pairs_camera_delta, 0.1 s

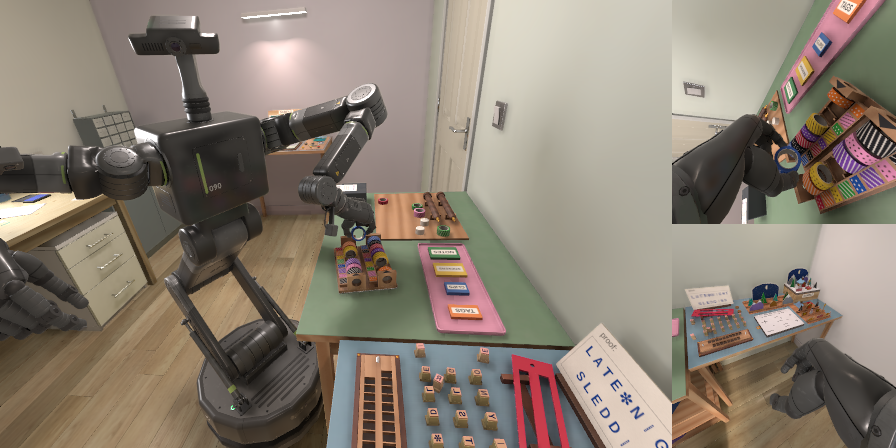R -342 115 398, 44 63 64, 57 35 -74, 21, tips 15 21 125, 15 72 125, 6 43 75, -10 40 66, -21 39 60. L 67 26 878, 3 55 83, -99 13 -5, 24, tips 15 -19 124, 15 -72 125, 7 -45 63, -10 -42 56, -22 -42 51. Base. Camera 547, -6 -88 -46

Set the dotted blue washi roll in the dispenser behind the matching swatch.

R: position x=+0 y=-1 z=+0 rotation rx=-0.1 ry=+0.0 rz=-0.1 grip=-1 thumb thumb_x=+0 thumb_y=+0 thumb_z=+0 index index_x=+0 index_y=+0 index_z=+0 middle middle_x=+0 middle_y=+0 middle_z=+0 ring ring_x=+0 ring_y=+0 ring_z=+0 little little_x=+0 little_y=+0 little_z=+0 | L: position x=-18 y=+25 z=-20 rotation rx=+6.4 ry=+0.5 rz=+2.4 grip=-15 thumb thumb_x=+1 thumb_y=-16 thumb_z=-3 index index_x=+2 index_y=+15 index_z=-4 middle middle_x=+0 middle_y=+1 middle_z=+1 ring ring_x=+0 ring_y=+1 ring_z=+0 little little_x=+1 little_y=+1 little_z=+0 | base forward=+0 left=+0 turn_left=+0.0
